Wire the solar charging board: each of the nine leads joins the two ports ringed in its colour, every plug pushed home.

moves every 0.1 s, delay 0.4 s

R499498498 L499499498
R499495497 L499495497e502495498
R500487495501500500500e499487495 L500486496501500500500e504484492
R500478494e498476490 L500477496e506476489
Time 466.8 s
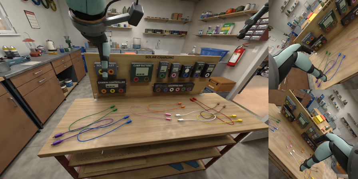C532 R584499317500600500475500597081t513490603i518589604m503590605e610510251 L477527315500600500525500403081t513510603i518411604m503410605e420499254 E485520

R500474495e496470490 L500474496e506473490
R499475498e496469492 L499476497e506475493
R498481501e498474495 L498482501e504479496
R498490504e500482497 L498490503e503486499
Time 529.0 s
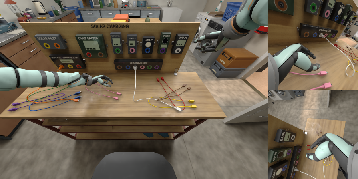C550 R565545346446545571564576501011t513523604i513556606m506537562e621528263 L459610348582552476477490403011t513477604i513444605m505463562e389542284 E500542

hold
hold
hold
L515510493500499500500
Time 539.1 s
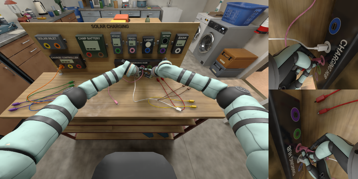C550 R514607379430513570518598500005t513527604i513551606m506537562e589572295 L512606385559506580500400507000t511468604i514450605m505462552e436579299 E500542

R499498500t500502499i501494498 L500498501
R499498502t500507497i502487496m500500499
R500498503t501513495i503481494m500500497 L500497502
R500497505t502515494i504480492 L500497503
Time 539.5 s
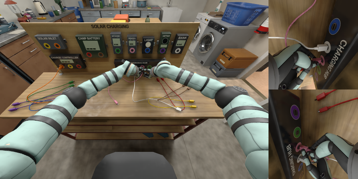C550 R513607379430513570518598500000t513531605i513547606m506537562e589572295 L512606385559506580500400507000t512468604i514450605m505462552e436579299 E500542

R500496507m500500497 L500497503
R500495508t502516494m500500497 L500497503
R499496509 L500498503
R499496509m500500497 L500498502
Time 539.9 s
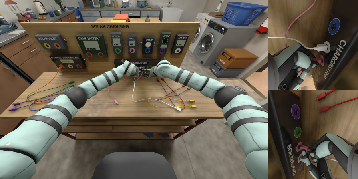C550 R513607380430513570518598500000t513532604i514546606m506537561e588572296 L512606385559506580500400507000t512468604i514450605m505462552e437579299 E500542

R498495508 L500497502
R498495508
Rm500500498
R498497508
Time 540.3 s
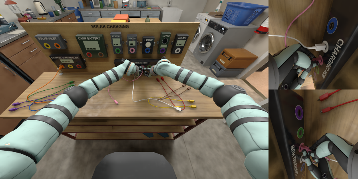C550 R513606382430513570518598499000t510532604i513546606m506537557e586571297 L512606386559506580500400508000t513468604i513450606m505462552e438578300 E500542

hold
Rm500501498
Lt502476488
R498497507i504480492 Lt501481492i504522491
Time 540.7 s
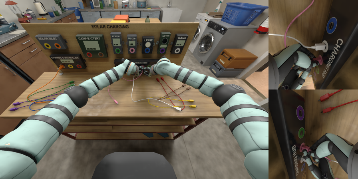C550 R513606383430513570518598499000t510533604i513547606m506537554e586571298 L512606387559506580500400508000t513468604i513450606m505462552e438578301 E500542

R498499502t504509497i503486495m500500502 L499499500t500493498i501508498
R498500497t503498500i500499498m500499503 Lt500501500i500499500
R498500497t502491501i499508499m499500507 L500499500i500499500
R500498498t501490501i498510499m500498507 L498498498t501502500i500498500
R509492496t501491500i499510499m500498504 L490495492t501502500i500498500
R518486492i500505500m500499503 L481491484t501506499i500495499m500500501
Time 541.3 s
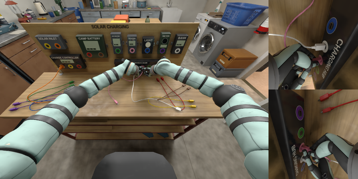C550 R513606382430513570518598499000t511532604i514547606m506538554e587571296 L512606387559506580500400508001t512469604i513449606m505462552e438578300 E500542

R523482479i500501500m500500502 L475486473t500506500m500503503
R527478466t500500501 L471484465i500498499m500503505
R529471464500500497500t500501500 L465484465503503504500m500500506
R530465468500500494500 L459486469506506508500i500501500m500499506
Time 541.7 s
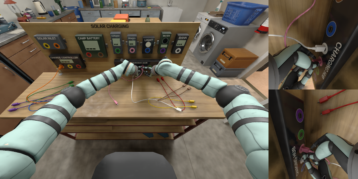C550 R516605380430513570518598500010t512523605i513556605m506536560e589571294 L509605384559506580500400508005t513471604i513445606m505462552e435578298 E500542

R530460475500500491500 L452491476508509513500m500499504
R529457480500499488500 L448495482510512516500
R529455481499499487500 L447496485511513517500i500501500m500500502
R530454481499500487500 L447496485512513518500
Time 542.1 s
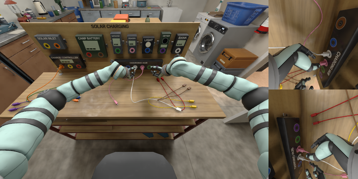C550 R530592367431515571522598500011t513523605i513556605m506536562e607561285 L493598369562506578506400502011t513476604i513443605m505464559e410577293 E500542

R530454481500500488500 L448496485512512518500
R530455481500500488500 L449495484512512518500
R530455481500500487500 L449496484511513517500
R531454482500500487500 L448497485511513517500
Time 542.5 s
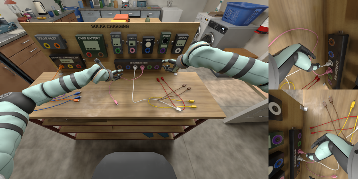C550 R544574358435528571539592500011t513523604i513556605m506536562e616545277 L471597362573511568530406483010t513477604i513444605m505464562e390569283 E500542

R529456482499500488500 L449500486512512518500
R526460483499500489500 L450503485512512518500
R516475490500500493500 L450506485512512517500
R506490497 L451509486512512517500e489480473
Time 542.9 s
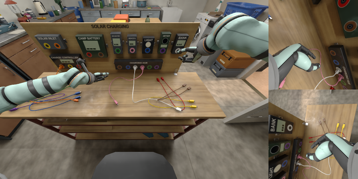C550 R558556351441539571556583501011t513523604i513556605m506536562e620533268 L449596355580521556548422460010t513477604i513444605m505464562e375559268 E500542

L451511486511512517500
L452512485511512517500
L452512485512512517500
L453511485512512517500
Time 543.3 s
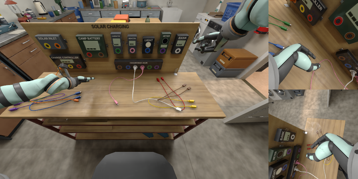C550 R565546347446545571564577500011t513523604i513556605m506536562e621529264 L430599349582532547556442441010t513477604i513444605m505464562e369552257 E500542

L453511484512512518500
L454511485511511517500
L461510487510510515500
L470507490509509513500
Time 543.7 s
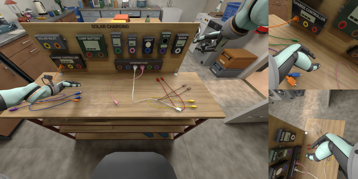C550 R565545347446545571564577500011t513523604i513556605m506536562e621529264 L408606343580546538555469422010t513477604i513444605m505464562e366544247 E500542

L481504493505505508500
L491501496
L497499498
hold
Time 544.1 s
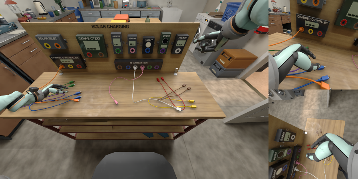C550 R565545347446545571564577500011t513523604i513556605m506536562e621529264 L388612336572560534544498410010t513477604i513444605m505464562e366543241 E500542

hold
hold
L501499499
R501499499 L502499499
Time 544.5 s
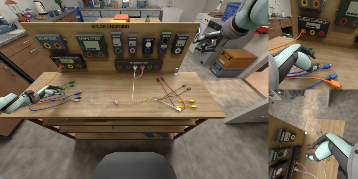C550 R565545347446545571564577500011t513523604i513556605m506536562e621529264 L385612336571562534543500410010t513477604i513444605m505464562e365543241 E500542

hold
R502499498 L502498499
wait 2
R500499499 L515509505
L528520512501501500500
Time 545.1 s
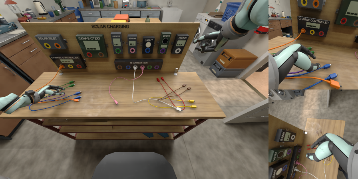C550 R565546347446545571564577500011t513523604i513556605m506536562e621529264 L385612336571562534543500410010t513477604i513444605m505464562e366543241 E500542

L529522512
L522519509e501530507
L515516505e501525503
L508512502500500500500e502518504
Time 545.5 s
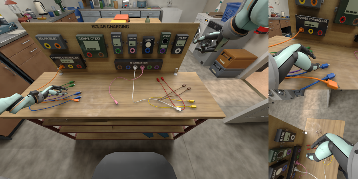C550 R565546347446545571564577500011t513523604i513556605m506536562e621529264 L390616338571561534543500410010t513477604i513444605m505464562e365545242 E500542

L504506500e501510501
L502501499e501504502
Le500501500
hold
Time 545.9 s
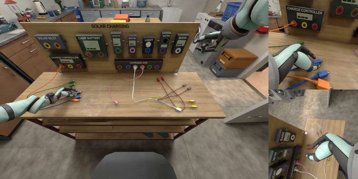C550 R565546347446545571564577500011t513523604i513556605m506536562e621529264 L398624341572561533542500409010t513477604i513444605m505464562e366557245 E500542

hold
hold
hold
Lt500496500i500504500
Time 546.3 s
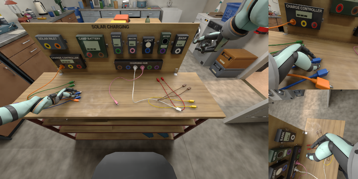C550 R565546347446545571564577500011t513523604i513556605m506536562e621529264 L399626342572561533542500409010t513477604i513444605m505464562e366559245 E500542

hold
Lt500496500i500504500
Lt499496500i500505500
Lt500496500
Lt500496500i501505500
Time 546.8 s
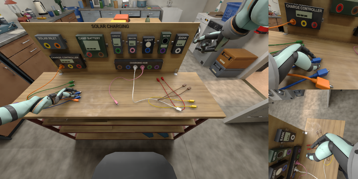C550 R565545347446545571564577500011t513523604i513556605m506536562e621529264 L399625342572561533542500409008t513475604i513446605m505464562e366559245 E500542

Lt501496499i501505499
Lt501486495i502514494m500500498
Lt502477490i504523489m500500497
Lt503475488i505524487
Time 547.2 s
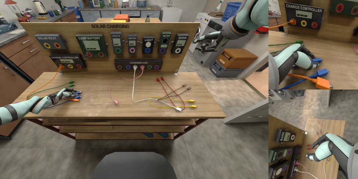C550 R565546347446545571564577500011t513523604i513556605m506536562e621529264 L399625342572561533542500409003t513472605i513449606m505463562e366559245 E500542

L497495497t503474488i505525488m500500497
L492488495i505525487m500500497
L486482492t503475488
L479477489m500500497
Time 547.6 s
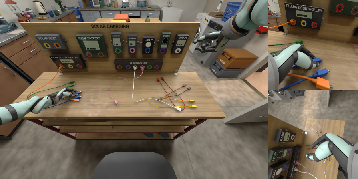C550 R565546347446545571564577500011t513523604i513556605m506536562e621529264 L399625342572561533542500409000t513470604i513451605m505463560e366559245 E500542

L480471489
L486463492
L491458494m500500498
L494455495
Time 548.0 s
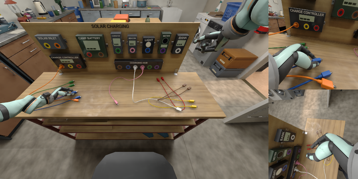C550 R565546347446545571564577500011t513523604i513556605m506536562e621529264 L394620339571561534542500409000t513470604i513451605m506463557e365554244 E500542

L496465497
L499483498m500499498
hold
hold
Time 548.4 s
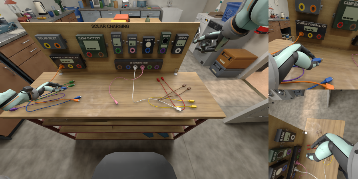C550 R565546347446545571564577500011t513523604i513556605m506536562e621529264 L387602336571561534542500409000t513469604i513451605m506463554e366537238 E500542

hold
hold
Rt500499500i500501500 L518498504495495493500
L536497510490490486500
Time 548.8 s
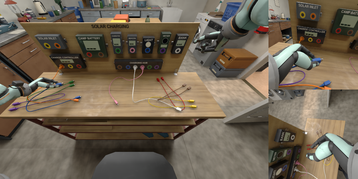C550 R565546347446545571564577500011t513523604i513556605m506536562e621529264 L387598336572561533542500409000t513469604i513451605m506462553e366535237 E500542

L542497512489489484500
L541497512489489484500
L542497512489489484500
L544497512488488482500
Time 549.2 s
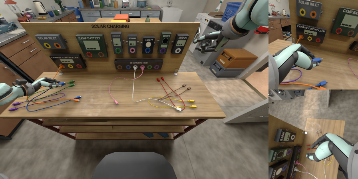C550 R565545347446545571564577500011t513522604i513557605m506536562e621529264 L392598338574558534547492412000t513469604i513451605m506462552e367535238 E500542

R497501500 L547497513487487481500e509500529
R481513505500500504500 L550497514486487481500e509507530
R466525511500500508500 L551498514486487480500e511509532
R459529514500499509500 L550498514487487480500
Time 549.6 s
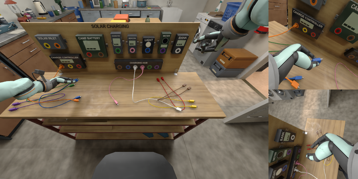C550 R565546347446545571564577500012t513522604i513557605m506536562e621529264 L410597344581544539555465424000t512469604i513451605m506462552e369532247 E500542

R459529514500500509500e485514528 L550497514487487480500
R459530513500500509500 L550497513486486480500
R459529512501500510500 L550496513486486480500
R459529512501500510500 L550496513487487480500e523514533
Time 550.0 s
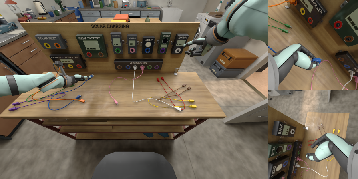C550 R553555351441540570557582500012t513522604i513557605m506536562e617533273 L435595352583526549552431449000t512469604i513451605m506462552e374535263 E500542

R459530512500500509500 L551496513487487480500e527514533
R460530513500500509500 L551497514487487480500e530516532
R459529513501500509500 L550497514487486480500
R459530513501500510500 L547500514487486481500
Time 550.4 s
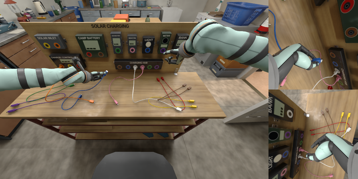C550 R537566356437533571546589500012t513522604i513557605m506536562e611539281 L454594358578514561537411472000t512469604i513451605m506462552e380539274 E500542

R459530513500500510500 L541506516488488483500t504476488
R460529512500500509500 L526519521493493489500
R462527511501500508500 L511528524
R469522509501500507500 L503524521
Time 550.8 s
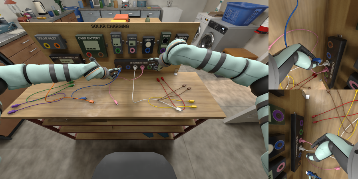C550 R518580362433524570534594500012t513522604i513557605m506536562e601550291 L476594365567505574511401497000t512469604i513451605m506462552e393546288 E500542

R479515506501500506500 L499515515e514507506
R488508503 L498507509
R494502501 L499502504
hold
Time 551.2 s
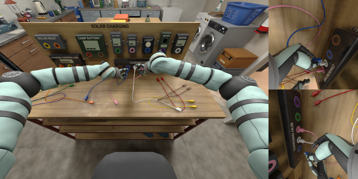C550 R501592368430515570521598500012t513522604i513557605m506536562e588562297 L486603375561504579497400507000t513469604i513451605m506462552e405556295 E500542

L500500499
hold
hold
hold
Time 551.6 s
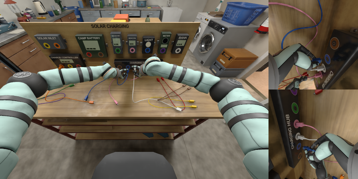C550 R496596370430512570517598500012t513522604i513557605m506536562e582567299 L485606379561504579498400506000t513469604i513451605m506462552e409558297 E500542

hold
L500498498
R500499498 L500498497
hold
L500498498
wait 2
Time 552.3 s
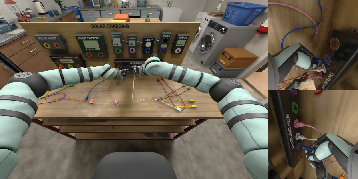C550 R496596370430512570517598500012t513522604i513557605m506536562e582567299 L485607379561504579498400506000t513469604i513451605m506462552e409559297 E500542

R498501504 L500498503500501501500
R496504509 L500498508499501501500
R495506511 L500498508
R495507510 L500497505
R496508507 L500498504
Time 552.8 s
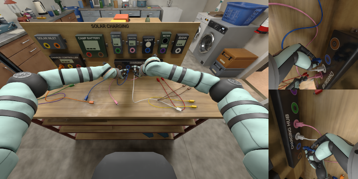C550 R495596371430512570517598500012t513522604i513557605m506536562e582567299 L485606379562504579499400506000t513469604i513451605m506462552e409558297 E500542

R497511504 L500498504
R499513502 L501498503
R500512499 L501498502
R501507499 L500498502
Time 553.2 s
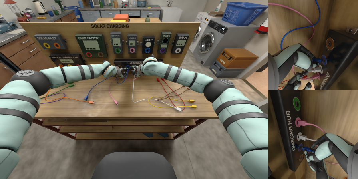C550 R493599375430512570517598500012t513522604i513557605m506536562e578568300 L485606382562505578499400507000t513469604i513451605m506462552e411557298 E500542

R501502499
hold
hold
R494499502t500502500i500498500
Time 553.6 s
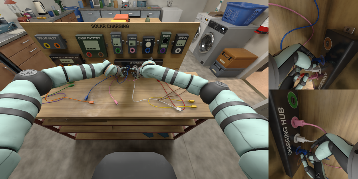C550 R493605376430512570517598500012t513522604i513557605m506536562e576571300 L485606384562505578499400507000t513469604i513451605m506462552e413558299 E500542

R487500504t500504500i500496500 Lt505476489
R484501505t500504500
R485501505t500504500i500496500
R491500503t500504500i500496500
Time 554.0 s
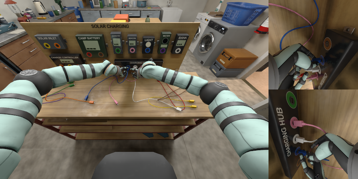C550 R492605377430512570517598500012t513522604i513557605m506536562e574572300 L485606385562505578499400507000t512469604i513451605m506462552e413558299 E500542

Ri501496500
Rt500503500i501495500
Rt500503500i501495500
Rt499504500i500496500
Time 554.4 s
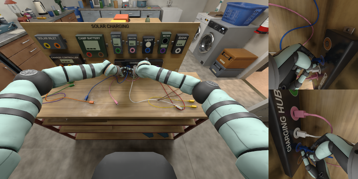C550 R486606379430512570517598500006t513526604i513553605m506536562e569572301 L485606385562505578499400507000t513469604i513451605m506462552e413558299 E500542

Ri500495500 L500498501
R500499501t500504500i499500500
R501498504t501505499i501493498 L500498502
R501498506t501512496i502486495m500500498 L500497503
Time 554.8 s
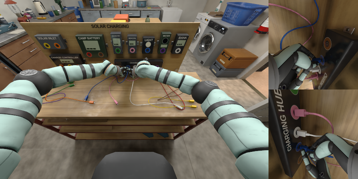C550 R486606379430512570517598500000t513530604i514548605m506536562e568572302 L485606385562505578499400507000t513469604i513451605m506462552e413558299 E500542

R501498506t502517493i503481492m500500497 L501497503
R501497507 L501497503
R500497508m500500497 L500497504
R501497510m500500497
